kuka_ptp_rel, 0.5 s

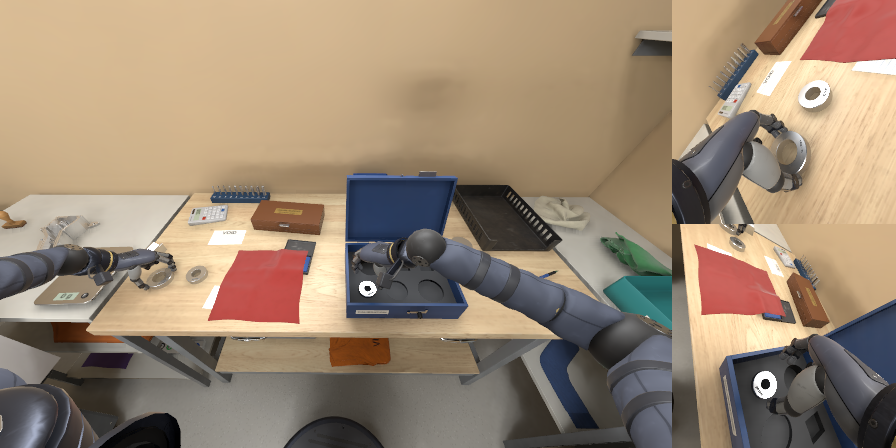R joints 60 34 -74 108 55 -60 18, 490 -16 1011, 0 0 -100, 58 81 0, 62, tips 15 8 125, 24 85 126, 6 85 125, -10 41 64, -22 39 58. L joints 70 80 -113 55 162 -40 -87, 436 648 919, 0 0 -100, -94 35 0, 68, tips 15 -7 125, 24 -90 126, 6 -89 125, -10 -40 66, -21 -39 59. Torso joints 824. Base. Head 10 43. Camera 131 14 1540, 72 12 -69, 17 -99 0

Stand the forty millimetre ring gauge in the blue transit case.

R: PTP_REL {A1 -0.28, A2 7.70, A3 1.00, A4 1.27, A5 6.00, A6 3.72, A7 -9.25}
R: SET_ring({ring_x 0.0, ring_y 0.0, ring_z 1.4})
R: SET_little({little_x 0.8, little_y -0.1, little_z 1.2})
L: PTP_REL {A1 -1.89, A2 3.10, A3 7.32, A4 3.77, A5 -8.64, A6 -0.46, A7 5.96}
L: GRIP(49.7)
L: SET_thumb({thumb_x 1.1, thumb_y -18.3, thumb_z -3.0})
L: SET_index({index_x -1.3, index_y 10.5, index_z -1.1})
L: SET_middle({middle_x 0.0, middle_y 9.6, middle_z -1.4})
L: SET_ring({ring_x 0.1, ring_y 0.1, ring_z -4.5})
L: SET_little({little_x 0.5, little_y 0.0, little_z -3.2})
